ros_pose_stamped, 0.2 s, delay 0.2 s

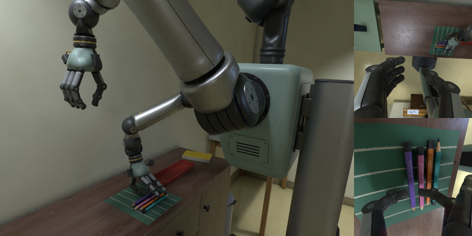R 506 4 822, -31 -1 -95, -95 -3 31, 18, tips 0 -19 129, 23 103 129, 0 17 130, -23 102 129. L 475 289 1254, 0 0 -100, 0 -100 0, 36, tips 0 28 145, 23 -26 147, 0 -26 147, -23 -26 147. Base. Camera -110 682 1359, 55 -81 -21, -82 -57 5
right_pose: {position: {x: 0.5059, y: 0.0035, z: 0.8224}, orientation: {x: 0.708, y: -0.688, z: -0.111, w: 0.114}}
right_gripper: {position: 0.0183}
right_thumb: {thumb_x: 0.0000, thumb_y: -0.0188, thumb_z: 0.1286}
right_index: {index_x: 0.0230, index_y: 0.1029, index_z: 0.1289}
right_middle: {middle_x: 0.0000, middle_y: 0.0172, middle_z: 0.1304}
right_ring: {ring_x: -0.0230, ring_y: 0.1021, ring_z: 0.1292}
left_pose: {position: {x: 0.4751, y: 0.2891, z: 1.2545}, orientation: {x: 1.000, y: 0.000, z: -0.001, w: 0.001}}
left_gripper: {position: 0.0362}
left_thumb: {thumb_x: 0.0000, thumb_y: 0.0279, thumb_z: 0.1447}
left_index: {index_x: 0.0230, index_y: -0.0260, index_z: 0.1465}
left_middle: {middle_x: 0.0000, middle_y: -0.0260, middle_z: 0.1465}
left_ring: {ring_x: -0.0230, ring_y: -0.0260, ring_z: 0.1465}
base: {forward: 0.0000, left: 0.0000, turn_left: 0.000}

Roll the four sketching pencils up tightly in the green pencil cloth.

right_pose: {position: {x: 0.4851, y: -0.0371, z: 0.8651}, orientation: {x: 0.618, y: -0.776, z: -0.087, w: 0.092}}
right_gripper: {position: 0.0187}
right_thumb: {thumb_x: 0.0000, thumb_y: -0.0186, thumb_z: 0.1288}
right_index: {index_x: 0.0230, index_y: 0.1023, index_z: 0.1294}
right_middle: {middle_x: 0.0000, middle_y: 0.0168, middle_z: 0.1304}
right_ring: {ring_x: -0.0230, ring_y: 0.1021, ring_z: 0.1293}
left_pose: {position: {x: 0.4751, y: 0.2889, z: 1.2545}, orientation: {x: 1.000, y: 0.000, z: -0.001, w: 0.001}}
left_gripper: {position: 0.0369}
left_thumb: {thumb_x: 0.0000, thumb_y: 0.0283, thumb_z: 0.1448}
left_index: {index_x: 0.0230, index_y: -0.0264, index_z: 0.1466}
left_middle: {middle_x: 0.0000, middle_y: -0.0264, middle_z: 0.1466}
left_ring: {ring_x: -0.0230, ring_y: -0.0264, ring_z: 0.1466}
base: {forward: 0.0000, left: -0.0001, turn_left: 0.000}
